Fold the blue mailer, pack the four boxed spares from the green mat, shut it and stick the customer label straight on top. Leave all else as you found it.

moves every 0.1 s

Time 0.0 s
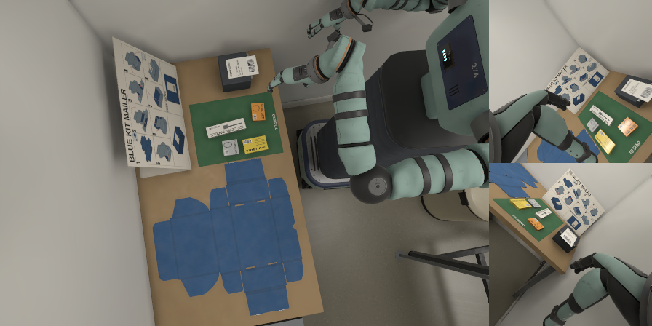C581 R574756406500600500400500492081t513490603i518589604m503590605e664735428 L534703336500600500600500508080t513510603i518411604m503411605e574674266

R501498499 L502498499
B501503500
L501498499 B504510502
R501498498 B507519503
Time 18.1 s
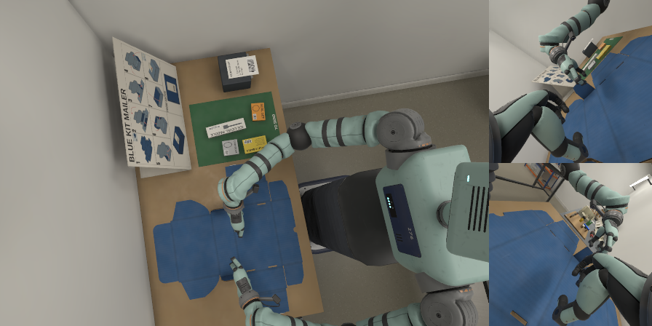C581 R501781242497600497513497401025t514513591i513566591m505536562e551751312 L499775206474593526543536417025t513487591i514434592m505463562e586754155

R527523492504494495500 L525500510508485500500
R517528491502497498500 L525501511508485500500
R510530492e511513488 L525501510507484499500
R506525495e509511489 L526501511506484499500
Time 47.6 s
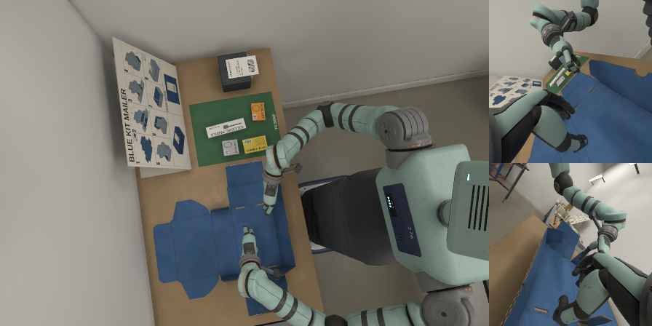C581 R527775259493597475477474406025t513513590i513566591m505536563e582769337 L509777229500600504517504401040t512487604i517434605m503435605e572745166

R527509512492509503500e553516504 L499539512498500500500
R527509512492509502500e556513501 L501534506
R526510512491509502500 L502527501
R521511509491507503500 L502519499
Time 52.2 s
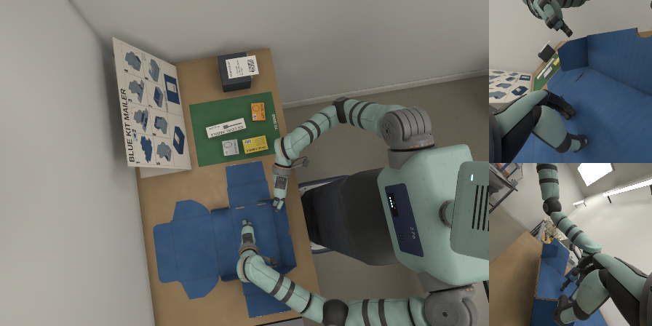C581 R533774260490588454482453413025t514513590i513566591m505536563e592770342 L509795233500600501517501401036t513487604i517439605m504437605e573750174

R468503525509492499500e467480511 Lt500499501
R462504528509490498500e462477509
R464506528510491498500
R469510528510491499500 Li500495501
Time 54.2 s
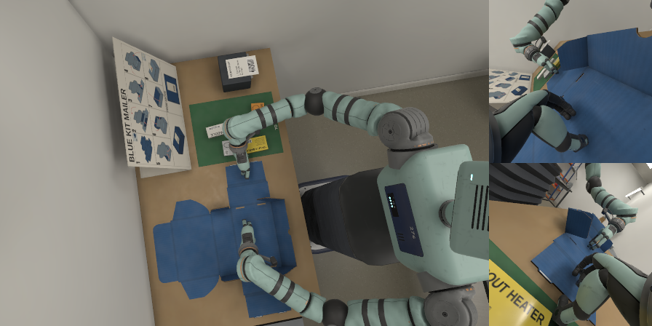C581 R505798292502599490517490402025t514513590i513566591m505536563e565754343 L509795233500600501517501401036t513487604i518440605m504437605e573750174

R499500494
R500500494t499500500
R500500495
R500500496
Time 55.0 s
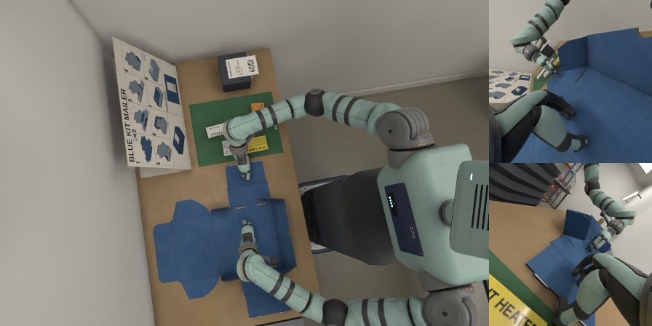C581 R506797290502599485517485403027t513511591i513566591m505536563e565754342 L509795233500600500517500401037t513488604i517440605m504437605e573750174

R499494499487500498500t500503499
R499494500486500498500
R499493500485500497500
R499491500484500497500t500503499
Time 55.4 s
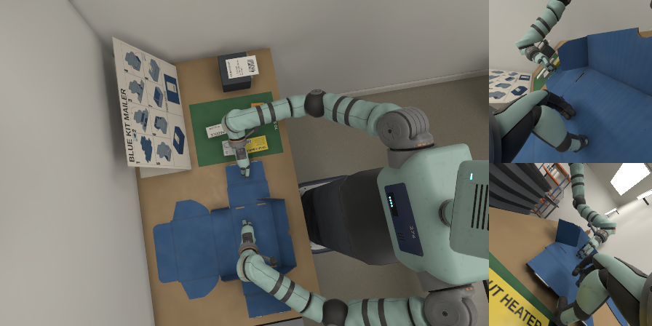C581 R505795290506594465516465408027t513512591i513566591m505536563e566755341 L509795233500600500517500401037t513488604i518440605m504437605e573750174

R499490499484500497500
R499489499485500497500t500503499
R499487498486500498500
R500484496487500498500t500503499
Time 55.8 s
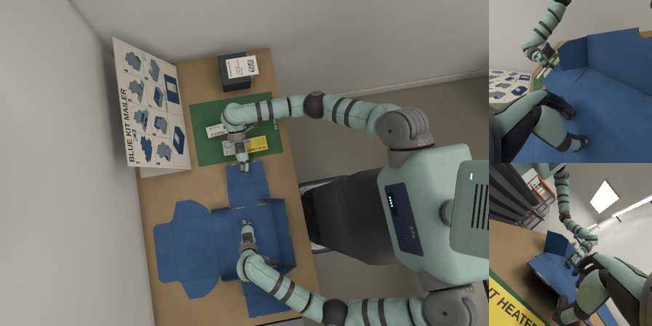C581 R505789291509583445514445418026t514513590i513566591m505536563e565756340 L509794233500600500517500401037t513488604i517440605m504437605e573750174

R500481495489500498500
R501478492493500499500
R501476488
R502475483
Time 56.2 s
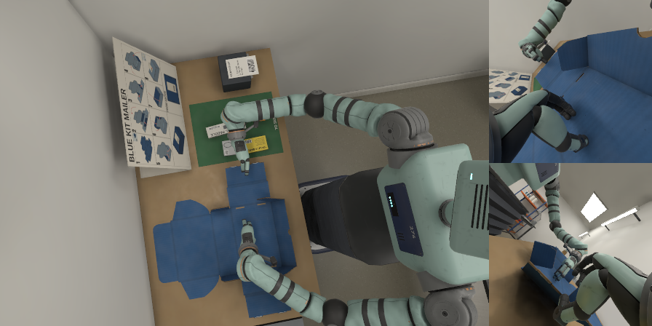C581 R506780288510577437513436424023t513515590i513566591m505536563e566756341 L509794233500600500517500401037t513488604i517440605m504437605e573750174

R502475480502500500500t500499500
R503477477504500500500t500498501
R504480473505500500500
R504485469507500501500
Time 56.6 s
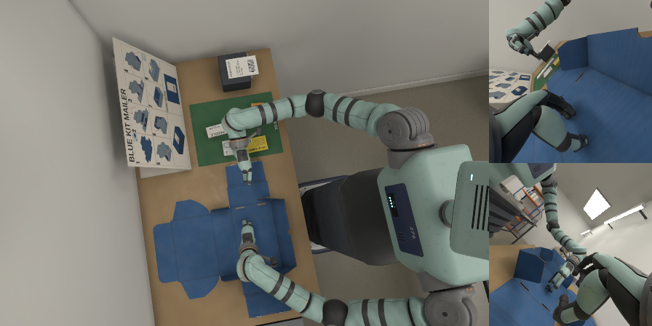C581 R508770278510581442513441421025t513514590i513566591m505536563e566755341 L509794233500600501517501401037t513487604i518440605m504436605e573750174

R504489467509500502500e493500490
R504495465510500502500
R505499465512500502500
R504502467513500502500
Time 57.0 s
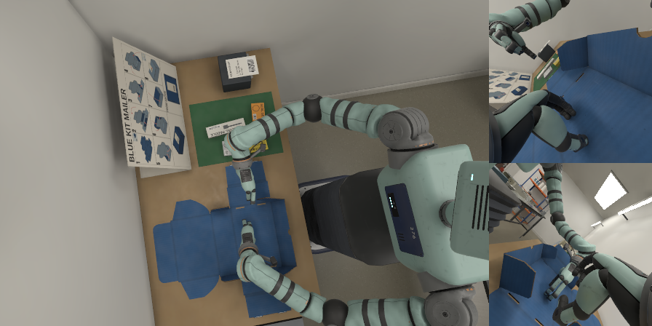C581 R510768263507589456515455412025t513513590i513566591m505536563e562754337 L509794233500600501517501401037t513487604i518440605m504436605e573750174

R504504470512500502500
R503504476510500501500
R502503484507500501500
R499502502498500500500
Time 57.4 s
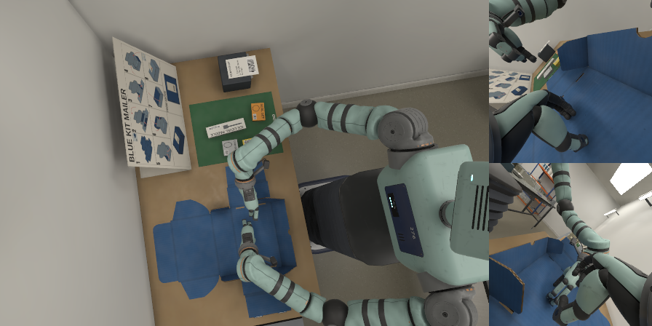C581 R512770253505595470516470406025t513513590i513566591m505536563e557752332 L509794233500600501517501401037t513487604i518440605m504436605e573750174

R496502520490500498500
R494503529487500498500
R494504530486500498500
R494504528487500498500
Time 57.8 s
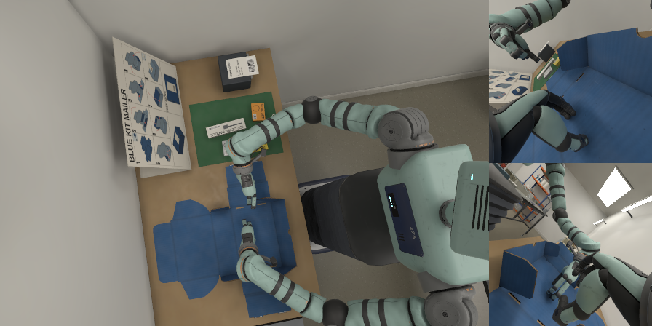C581 R510771263507588453515453413025t513513590i513566591m505536563e563756336 L509794233500600501517501401037t513487604i518440605m504436605e573750174

R494503527487500497500
R495500528489500498500
R495496530491500498500
R494488530
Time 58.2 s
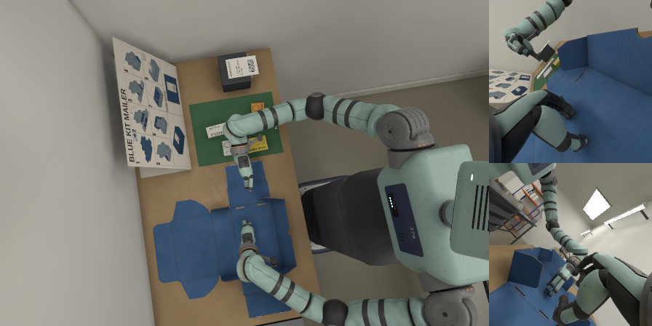C581 R508771275510578439513438423025t513513590i513566591m505536563e566756340 L509794233500600501517501401037t513487604i518440605m504436605e573750174

R494481529498500499500
R495475526501500500500
R495473521
R497482512502499500500
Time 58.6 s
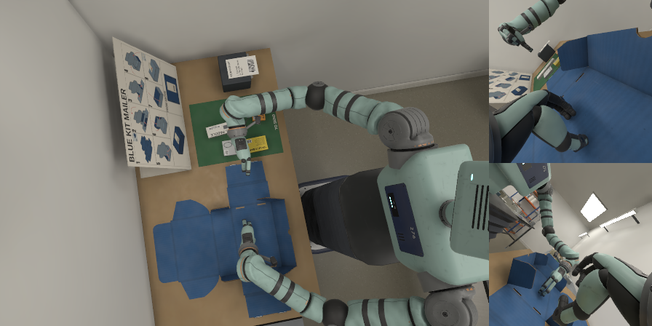C581 R506761287510578439513438423025t513513590i513566591m505536563e565750347 L509794233500600501517501401037t513487604i518440605m504436605e573750174

hold
hold
hold
hold
hold
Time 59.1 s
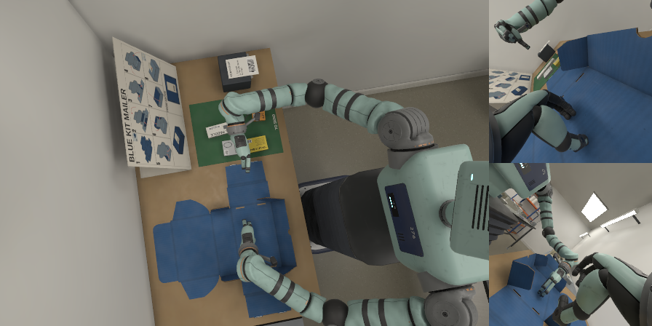C581 R506759288511579440514439422025t513513590i513566591m505536563e564748348 L509794233500600501517501401037t513487604i518440605m504436605e573750174

R497516506506500501500
R496533512512500502500
R497538512515500502500
R497537510515501502500
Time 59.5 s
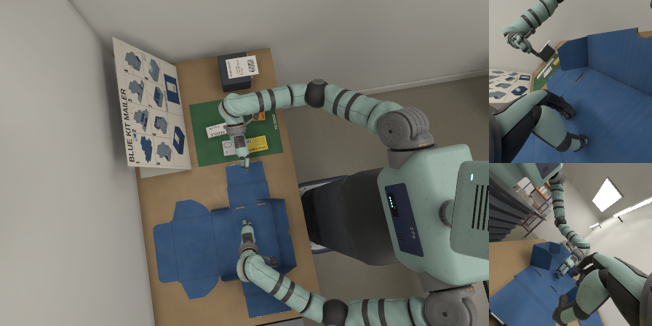C581 R505773293508588454515453413025t513513590i513566591m505536563e565749348 L509794233500600501517501401037t513487604i518440605m504436605e573750174

R498533505515501502500
R499529499515500502500
R500527496514500503500
R500526495514500503500
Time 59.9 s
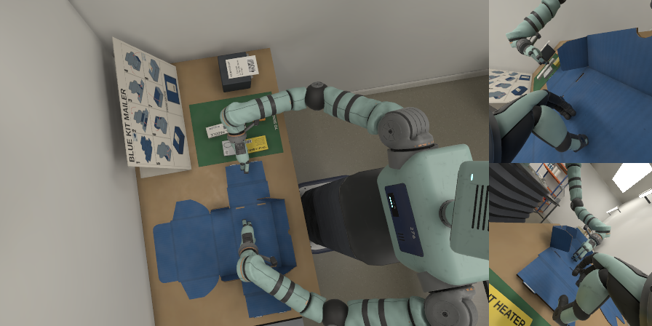C581 R505787294504596474516474405025t513513590i513566591m505536563e565751346 L509794233500600501517501401037t513487604i518440605m504436605e573750174

R500526494515500502500e500507491
R499523494513500502500
R499514496508500502500
hold
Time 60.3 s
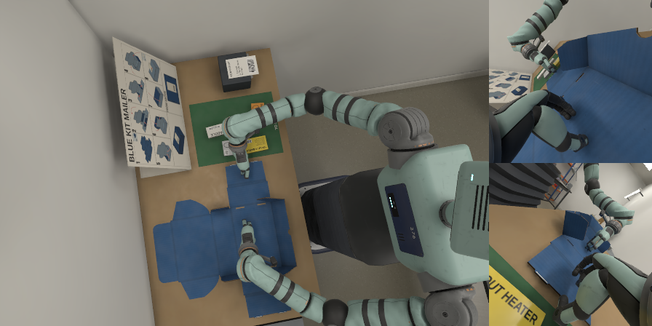C581 R505795292501599489517489402025t513513590i513566591m505536563e565753343 L509794233500600501517501401037t513487604i518440605m504436605e573750174

hold
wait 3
R500500500
hold
hold
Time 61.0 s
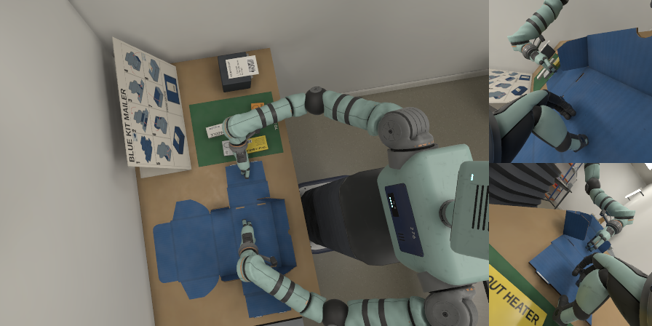C581 R505796293501599489517489402025t513513590i513566591m505536563e565753343 L509794233500600501517501401037t513487604i518440605m504436605e573750174

hold
R500503499
R500506499500500499500
R499506499
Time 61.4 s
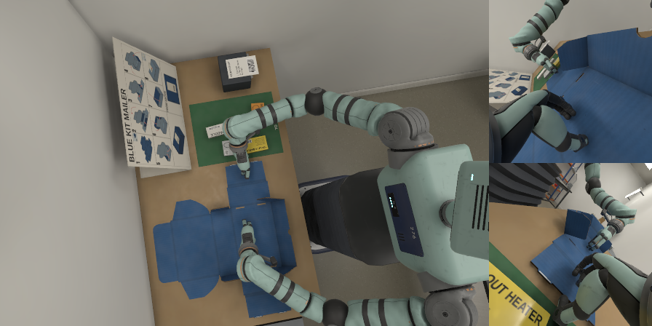C581 R505797292502599489517489402025t513513590i513566591m505536563e565754343 L509794233500600501517501401037t513487604i518440605m504436605e573750174

R499505499
R500503497
R500501495
R500500494
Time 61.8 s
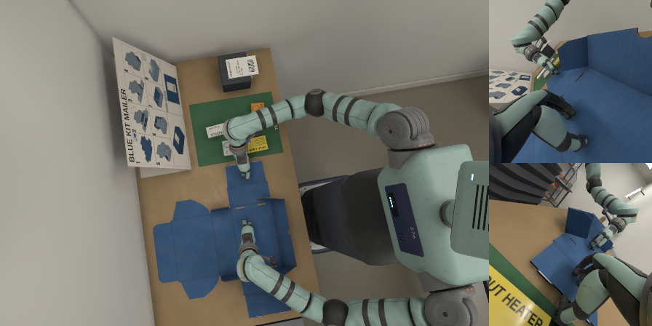C581 R505798291502599490517489402025t513513590i513566591m505536563e565754342 L509794233500600501517501401037t513487604i517440605m504436605e573750174

R500500494
R500500495500500500500t500499500
hold
R500498497497500499500t500501500
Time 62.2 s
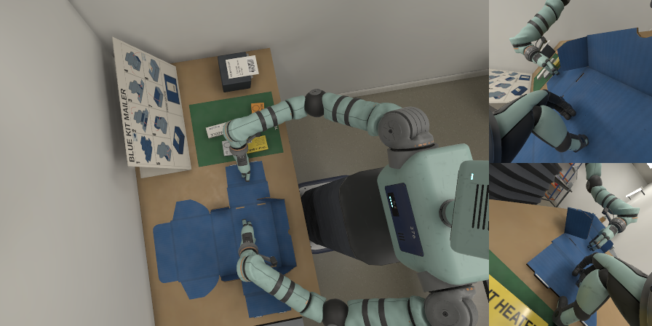C581 R506798290502599489517489402027t513511591i513566591m505536563e565754341 L509794233500600500517501401037t513488604i517440605m504437605e573750174

R499495498494500499500
R499494499490500498500
R499494500487500498500t500503499
R499494500486500498500
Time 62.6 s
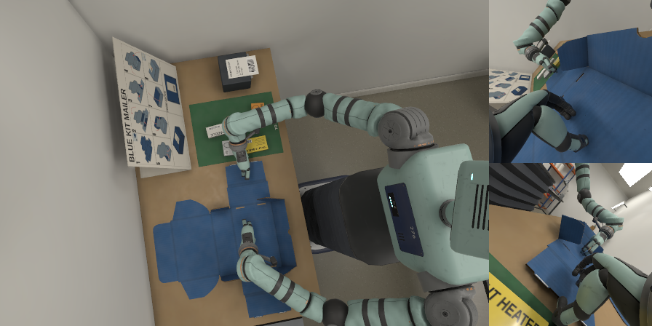C581 R506796290504596473516473405027t514512591i513566591m505536563e566755341 L509794233500600500517501401037t513488604i517440605m504437605e573750174

R499493501485500497500
R499492501484500497500t500503499
R499490500484500498500
R499489500485500498500
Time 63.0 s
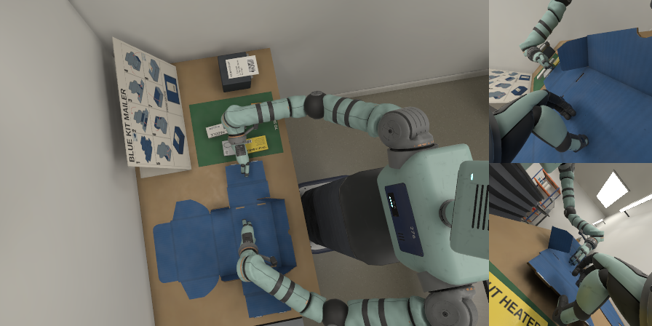C581 R506792290508587452515451414025t514513590i513566591m505536563e566756340 L509794233500600500517501401037t513488604i518440605m504437605e573750174

R499487499486500497500
R499484498487500497500
R500481496489500498500
R501478492493500499500
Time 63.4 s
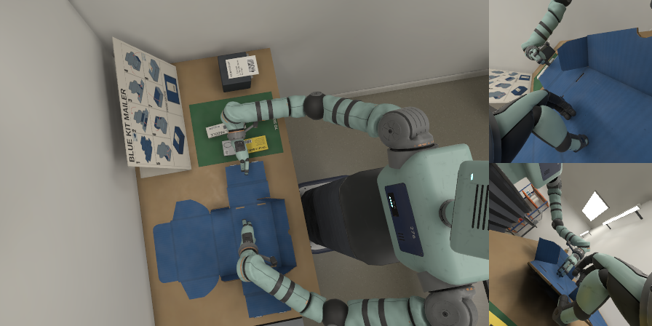C581 R506784289511577437513437424025t513514590i513566591m505536563e565756340 L509794233500600500517501401037t513488604i518440605m504437605e573750174

R501476489
R501475485500500500500t500501500
R502475480502500500500
R503477475504500500500
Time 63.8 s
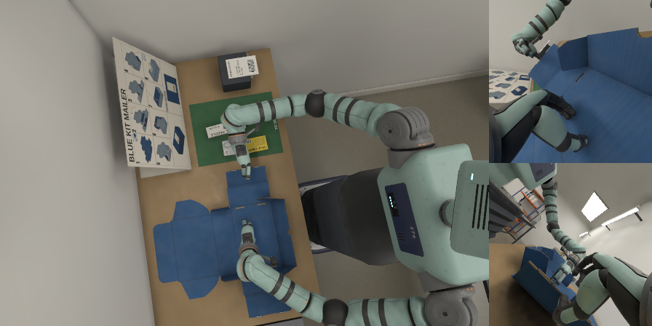C581 R507773282510579439513438423025t514514590i513566591m505536563e566755341 L509794233500600500517501401037t513488604i518440605m504437605e573750174

R504480471506500501500t499501500
R504485468507500501500
R504490467508500501500t499500500
R504495466510500502500
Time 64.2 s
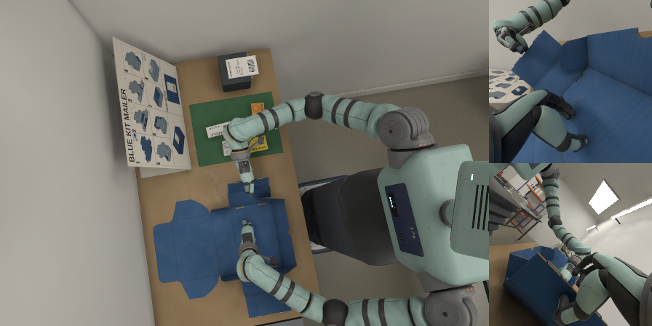C581 R509768271509585447514447417025t513514590i513566591m505536563e564755340 L509794233500600501517501401037t513488604i518440605m504437605e573750174

R505499465512500502500
R504502466513500502500
R504504470513500502500t501500500
R503505475510500501500
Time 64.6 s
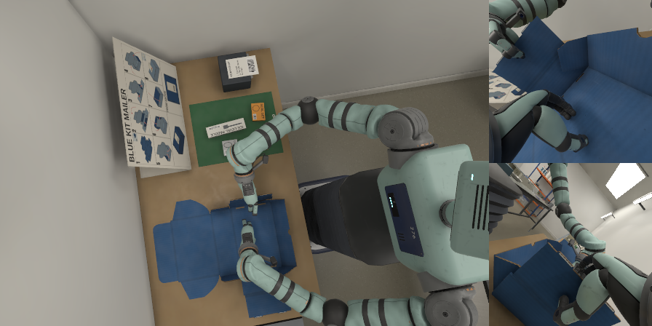C581 R512769256506594467516467407026t513513590i513566591m505537562e559752334 L509794233500600501517501401037t513488604i517440605m504437605e573750174

R502504483506500501500
R499503502498500500500
R496503520490500498500
R495504528486500498500
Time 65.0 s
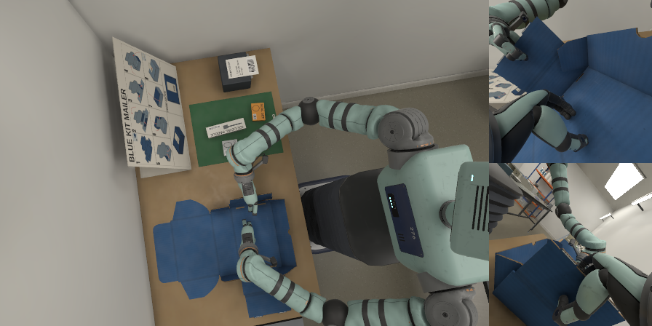C581 R511770257506593464516463408025t513513590i513566591m505536563e559753334 L509794233500600501517501401037t513487604i518439605m504436605e573750174

R494504529486500498500
R494503528486500497500
R494503527487500497500
R494500528489500498500
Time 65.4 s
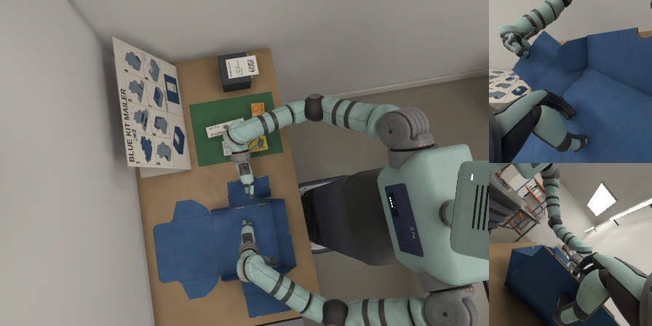C581 R509772270510582443514442420025t513513590i513566591m505536563e565756338 L509794233500600501517501401037t513487604i518440605m504436605e573750174

R495496530491500499500
R495488530495500499500
R494481529498500499500
R494475526501500500500
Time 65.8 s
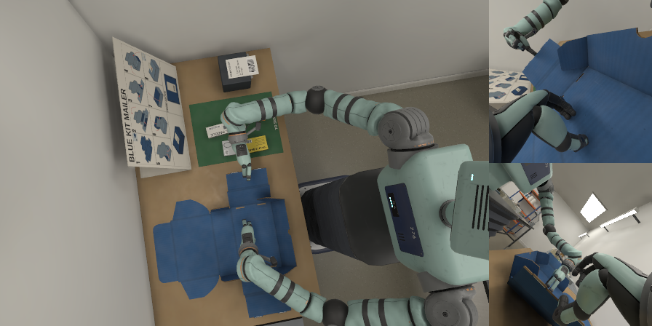C581 R507765284510577438513437424025t513513590i513566591m505536563e566753344 L509794233500600501517501401037t513487604i518440605m504436605e573750174

R495473521502500500500
R497482512502500500500
hold
R499499500
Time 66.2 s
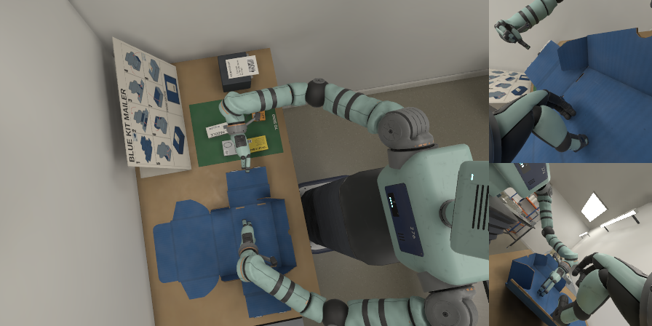C581 R506759288510579439513439422025t513513590i513566591m505536563e565748348 L509794233500600501517501401037t513487604i518440605m504436605e573750174

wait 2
R499500499t500498503i500502504m500500503
Rt502492510i501510511m499502516
Rt500484513i502518513m498519535
Rt500480509i503519507m498547537
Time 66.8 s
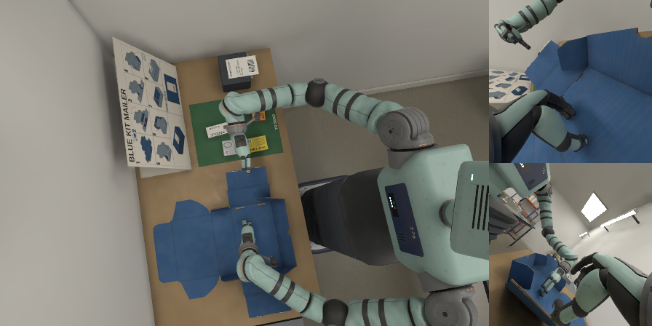C581 R506759288510579439513439422041t515505600i514578603m504539582e565748348 L509794233500600501517501401037t513487604i518440605m504436605e573750174

Rt501485504i504511502m499545524
Rt499492500m500533507
Rm500516500
hold
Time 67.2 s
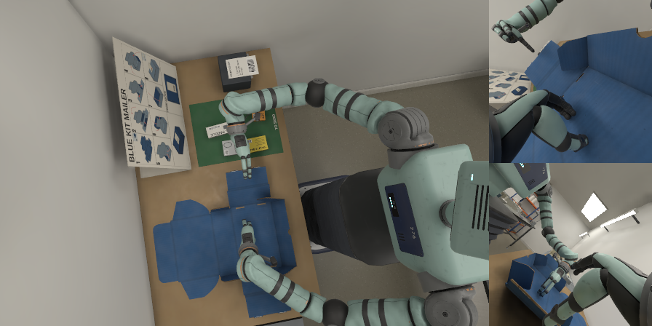C581 R506759288510579439513439422081t514490604i517587605m503586606e565748348 L509794233500600501517501401037t513487604i518440605m504436605e573750174

R497499497501500500500t499503501i500497501m500498500
R484496488507500502500t499509501i500492500m500490499
R470494477514500505500t500511501i500489500m500489500
R465495471517501506500t500512500i500491499m500489500
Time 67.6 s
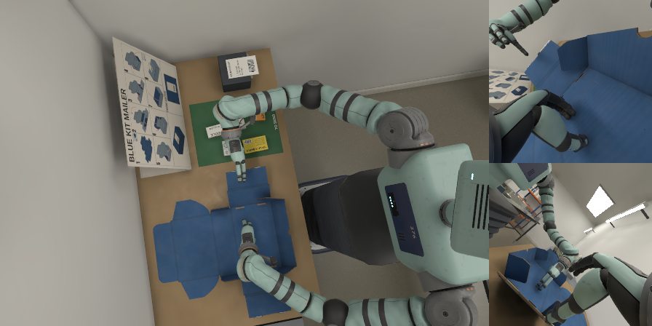C581 R499758284507585448516447416069t513498605i517578606m503580605e558744344 L509794233500600500517501401037t513487604i517440605m504437605e573750174

R467497469518502506500t500510500i500490500m500488500
R473503467518502507500t500510500i500488500m500488500
R478510465518503507500i501493500
R480514463517504507500t500509499i500496499m500498499
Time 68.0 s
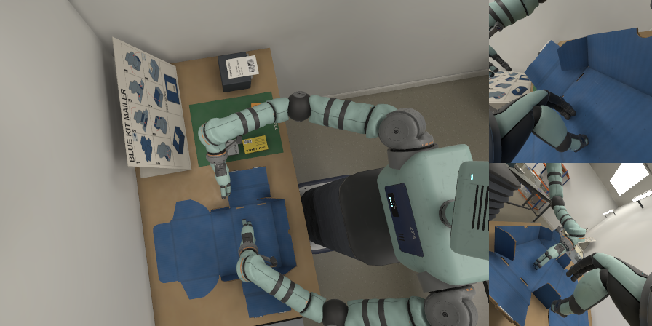C581 R487761270498596473517473405044t513510605i517566605m503567606e546737331 L509794233500600501517501401037t513487604i518440605m504436605e573750174

R482516462516504507500t500500499i500498500m500498500
R484519465515503506500t500503500i500497500m500497500
R486522471513502505500t500507500i500495500m500497500
R490526480508502504500t501521496i500487497m500493498
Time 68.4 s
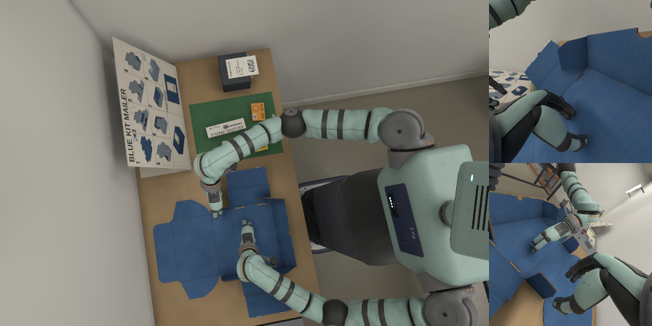C581 R480769256489599495514496401036t513515604i518562605m503564605e541734317 L509794233500600501517501401037t513487604i518440605m504436605e573750174

R494527489t500501500i500499500m500499500
R497517496i500504501
R499506499
hold
